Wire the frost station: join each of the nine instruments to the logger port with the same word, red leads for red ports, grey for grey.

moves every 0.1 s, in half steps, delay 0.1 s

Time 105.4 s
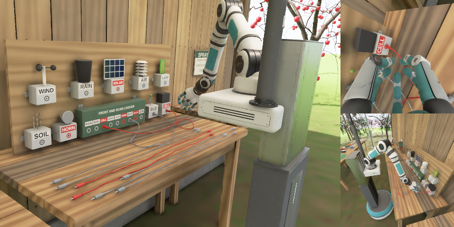C515 R522599690459571558500563423030t500477647i522493647m514519647r487518647l478493647e559467603

R500494419461548493500
R497498422462548492500
R495502421465546490500
R496506423468546490500
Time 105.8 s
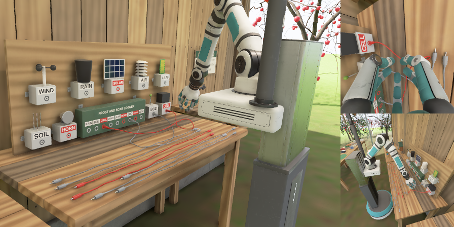C515 R522598673481587546473540413030t500477647i522493647m514519647r487518647l478493647e553458592

R497512427470546489500
R502524433470544489500
R506536438471540487500
R514546457475530489500
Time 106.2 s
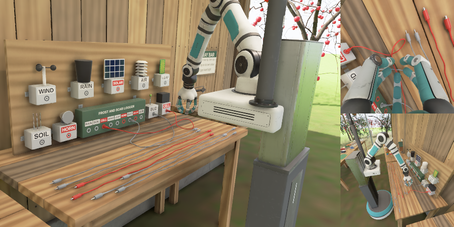C515 R522601657500596528446524419030t500477647i522493647m514519647r487518647l478493647e547457588

R516552479482520491500
R517546496491510495500
R514532504495504497500
R509516505
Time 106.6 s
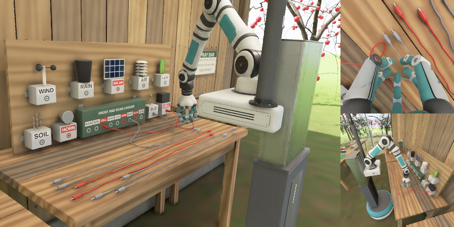C515 R525612651510598514435517426030t500477647i522493647m514519647r487518647l478493647e544464594

R504506502
hold
hold
hold
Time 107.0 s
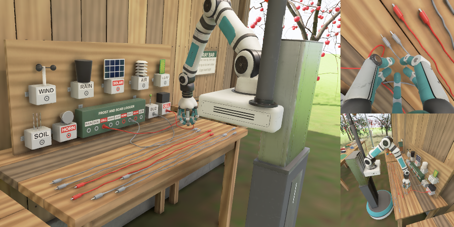C515 R527615652511599513434517426030t500477647i522493647m514519647r487518647l478493647e543466596

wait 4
R503500500
hold
hold
hold
R518508516
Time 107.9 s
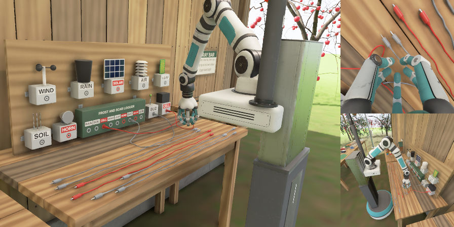C515 R527615652511599513434517426030t500477647i522493647m514519647r487518647l478493647e543466596

R535520533
R544526541
R542526538
R530526527501502502500
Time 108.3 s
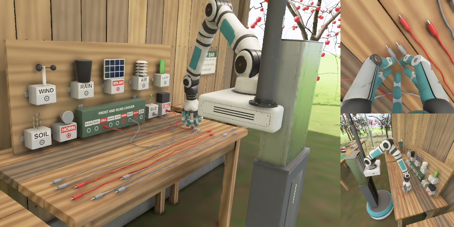C515 R534619659511599512435517426030t500477647i522493647m514519647r487518647l478493647e546470601

R517524514
R508520506500500500500
R503516503
R502512499
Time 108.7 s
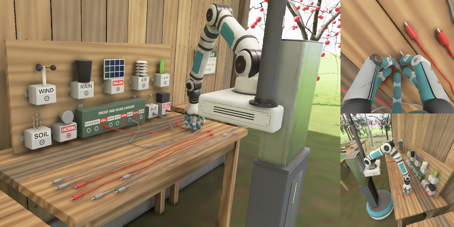C515 R537625662511599512434516427030t500477647i522493647m514519647r487518647l478493647e548475605

R503508497
R504506499
R506506501
R507506502500500500500t500499501
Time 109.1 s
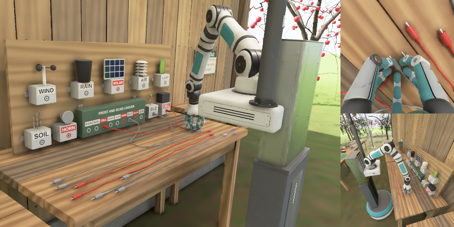C515 R537626663511599513434517427029t500478645i521493646m514519647r487518647l478493647e548476606

R508506504502500499500t500499502i499500500m499498500r501499500l501500500
R509508505505500496500t500501502i495502500m497495500r503496500l505501500
R509508505508500494500t500502502
R511508504510500490500t500497501i495502500m497496500r503496500l505502500
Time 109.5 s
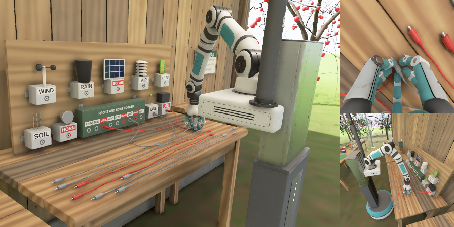C515 R539626665513598516435520427022t500482645i519494647m512516647r488516647l480493647e548477606

R511508504511500488500i495502500m500501500r500499500l505502500
R511508504512502490500i495501500m500501500r500501500l505502500
R508506504511502491500i495501500l505501500
R504504502509500492500i494502500l506501500
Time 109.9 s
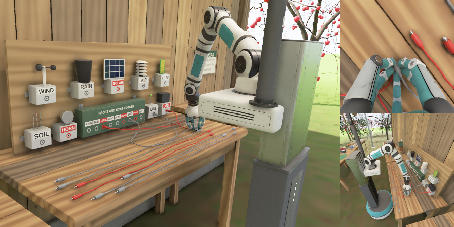C515 R540626666520595523436531430021t500479646i514496647m510513645r489513646l486496647e546477606

R504500502506500495500i494502499l506501499
R506496501t500505498i491503495m496495498r504495498l509503495
R504492499t500517491i475508481m486482486r514482486l524507482
R502488499502500499500t500526483i464511466m478471472r521471472l536511467
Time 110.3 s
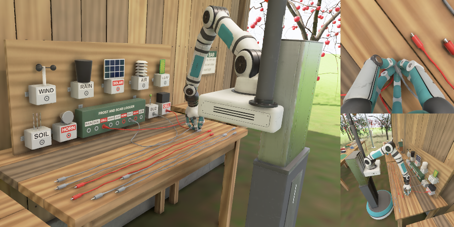C515 R541626666523594526437535431018t500481645i511497648m510513646r490513646l488497647e545477605

R502486499t500524483i461512461m478471468r522471468l539511462
R502482499t500519486i462512462m479473470r522473470l539511463
R500476497t500518487i462512463m479473471r521473471
R499468496r521473472
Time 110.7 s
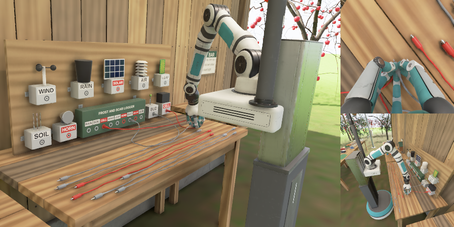C515 R541623667524593527437536431007t500490641i510497646m508509643r491509643l489497646e545475604

R499464496
R499476498
hold
R502498499
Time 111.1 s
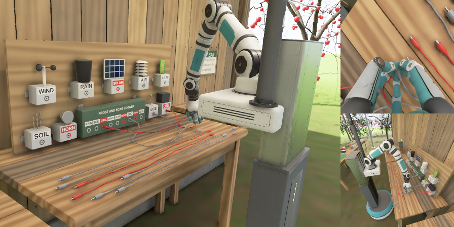C515 R541617666524593527437536431007t500490641i510497646m508509643r491509643l489497646e546471601

hold
R499494496
R485474489502494499500
R468452474503488497500
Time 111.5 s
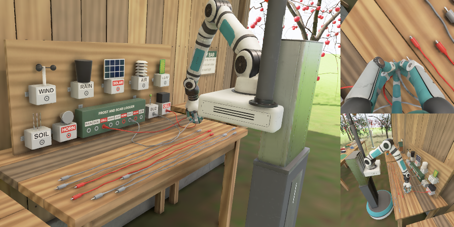C515 R540616666524593527438536431007t500490641i510497646m508509643r491509643l489497646e546471601

R446444454503478495500
R431450438505468491500
R419462427507460484500
R412472419509454480500
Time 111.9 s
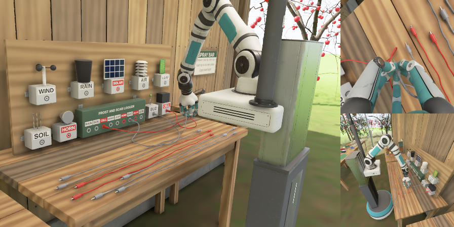C515 R527605655523591535455542421007t500490641i510497646m508509643r491509643l489497646e541462591

R411480418512448480500
R413486417513446481500
R414492415514446483500
R415496417515446487500
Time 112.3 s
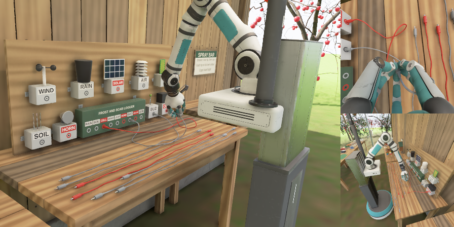C515 R507601638519583552495554416007t500490641i510497646m508509643r491509643l489497646e530458577

R414500418515446490500
R414502418515446493500
R414504418516448497500
R414504421514450501500
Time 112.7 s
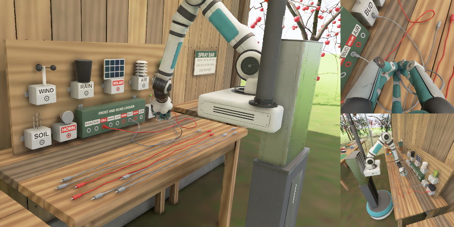C515 R487601620501575566532563429007t500490641i510497646m508509643r491509643l489497646e519459564

R412506425514450504500
R410510429512452508500
R407512434510456512500
R403514443508458516500
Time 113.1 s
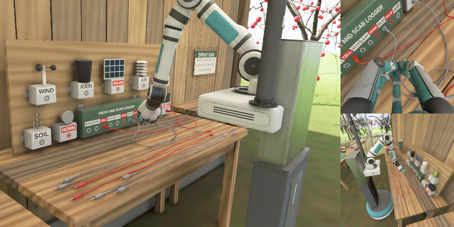C515 R466603604473567569552570451007t500490641i510497646m508509643r491509643l489497646e511462554

R398518452508462519500
R396524462505466522500
R396530477502472522500
R400532495502480522500
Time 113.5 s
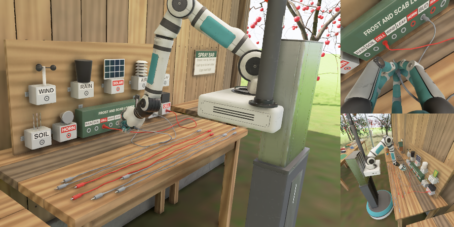C515 R442608593447558562552580470007t500490641i510497646m508508643r491509643l489497646e502471549

R414532512503490519500
R431530523501496514500
R452522527500500510500
R469516526501502507500
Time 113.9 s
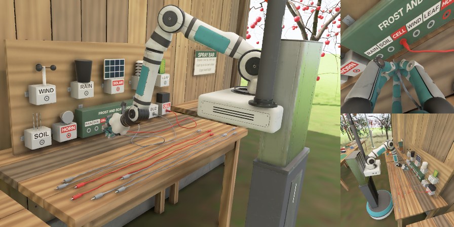C515 R423615595436550558544586475007t500490641i510497646m508508643r491509643l489497646e495485551

R486508517
R495502509
R501498504
hold
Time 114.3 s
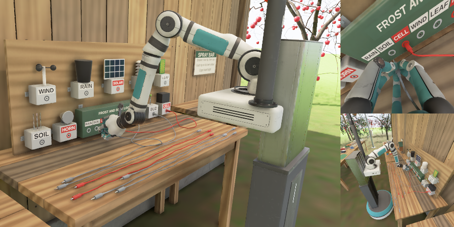C515 R420617598436549559542587475007t500490641i510497646m508508643r491509643l489497646e493490553

hold
hold
hold
hold
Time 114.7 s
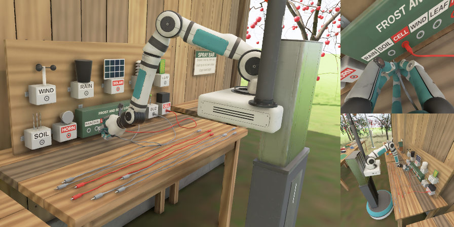C515 R420617598436549559542587475007t500490641i510497646m508508643r491509643l489497646e493490553

hold
R504498502
hold
hold
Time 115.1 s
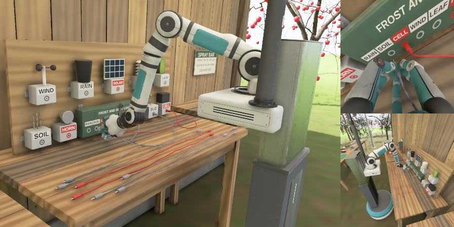C515 R420617598436549559542587475007t500490641i510497646m508508643r491509643l489497646e493490553

hold
hold
hold
hold
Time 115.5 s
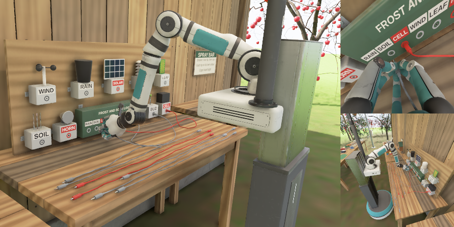C515 R420617598436549559542587475007t500490641i510497646m508508643r491509643l489497646e493490554

R500496503
R495496507
R494498508
R494498508
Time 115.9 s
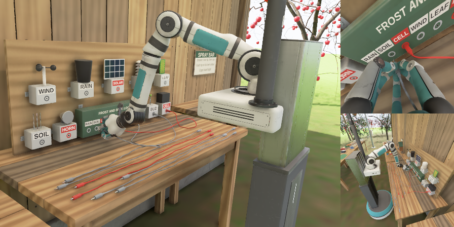C515 R419617599436549559542587475007t500490641i510497646m508508643r491509643l489497646e493490554

R494496508
R494496508
R494498508
R494498508
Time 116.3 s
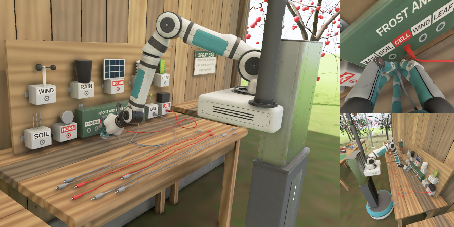C515 R417617600436549559542587475007t500490641i510497646m508508643r491509643l489497646e493491555

R494496508
R494496508
R495498507
R495498507
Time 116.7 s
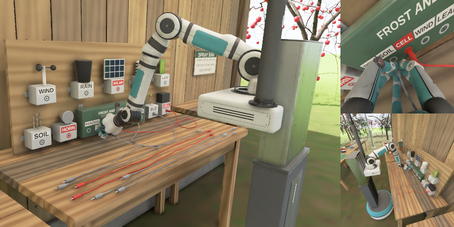C515 R415617602436549559542587475007t500490641i510497646m508509643r491509643l489497646e493491555

R492496509
R492496509500500500500
R490496510
R490498510
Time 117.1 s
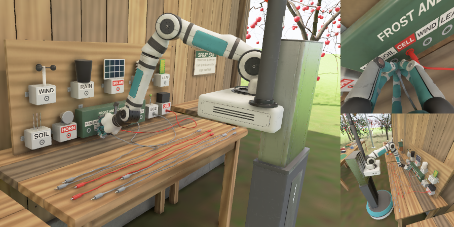C515 R414617603436549559543587475007t500490641i510497646m508509643r491509643l489498646e493492556

R489496512
R486496514
R483498517
R481498518
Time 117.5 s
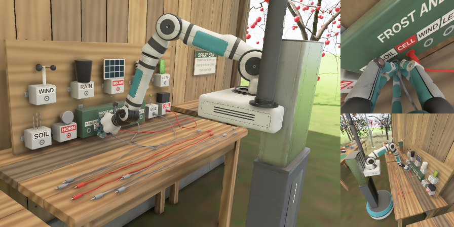C515 R413616604436549559543587475007t500490640i510498646m508509643r492509643l489498646e493492557

R484498516
R501498502
hold
R501500504500500500500
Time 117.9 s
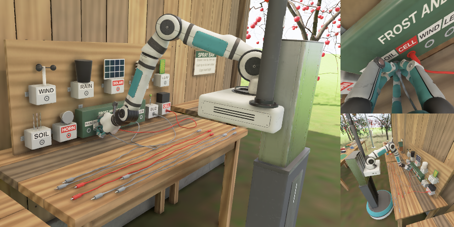C515 R412616604436549559543587475007t500491640i510497646m508509643r491509643l489498646e493493557

hold
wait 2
R501498504t500510494i476507483m487484486r513484486l524507483
Rt500501500i497501499m499498499r502498499l503501499
R503498503t500499500i501500500m500501500r500501500l499500500
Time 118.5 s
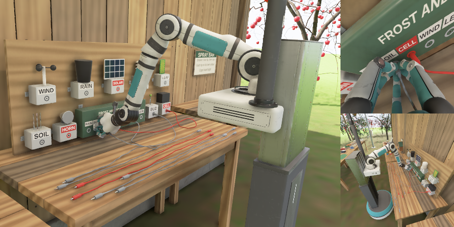C515 R412616604436549559543587475007t500490640i510497646m508509644r491509643l489498646e493493557

hold
R503500503t500499499i500500499m500500499r500500499l500500499
R509498498i500500499
R528494484t500496500i503499499m502502499r499501499l498499499
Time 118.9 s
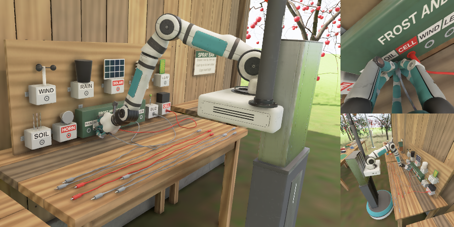C515 R412616604436549559543587475011t500489641i512497647m509511644r490512644l486498647e493492557

R549484465499498498500r499501499
R564466452495492488500t500498500
R570450447492486475500t500497502i503499501m502503502r499503501l498498500
R567434439492476468500t500495504i506498501m502504502r499504502l494497500
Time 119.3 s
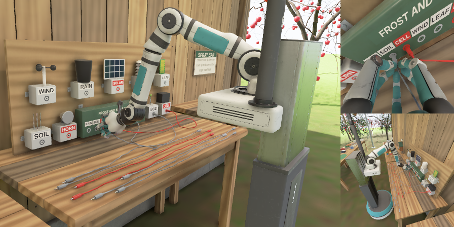C515 R421613598436552556547585475016t500485640i514496646m511513643r488513644l484497646e496484554

R559424430489466465500t500494505i507497501m502504503r499504503l494497501
R542436410488458463500t500495504m501504502r499503502
R522458391488450463500r499502501
R504478380491444464500t500498501l499499500
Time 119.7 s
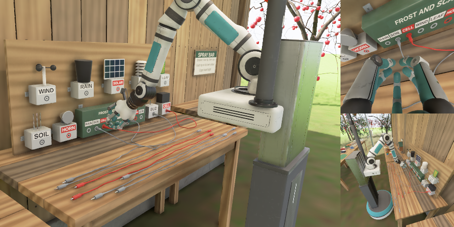C515 R433600581440571537571568483026t500479646i521493647m513517646r487517646l479494646e511462549

R496488379493442464500
R490496384495440465500r500501500
R485500388494442468500
R484504393497444471500
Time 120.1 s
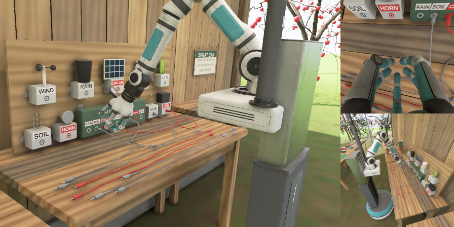C515 R433598555452587510587547514029t500477647i522493647m513518646r487518646l478493646e516456542

R481506399498446473500
R479512403500446474500
R479520406500446474500
R479528409501452476500
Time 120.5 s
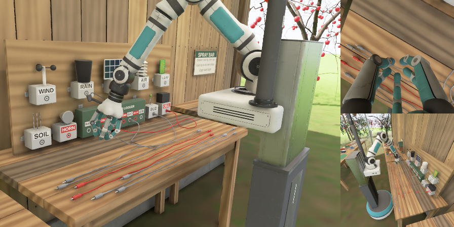C515 R429600532470595493582529549029t500477647i522493647m513518646r487518646l478493646e511460536

R475534414502456480500
R476538427501466489500
R478540443501478494500
R484534462499488498500
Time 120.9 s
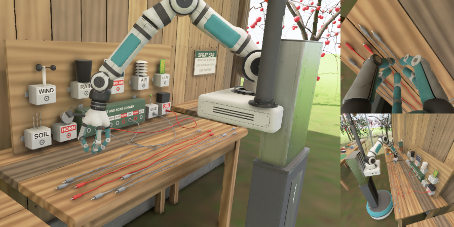C515 R424608514488599488565517574029t500477647i522493647m513518646r487518646l478493646e501471528

R488526476
R494514487
R498506494
hold
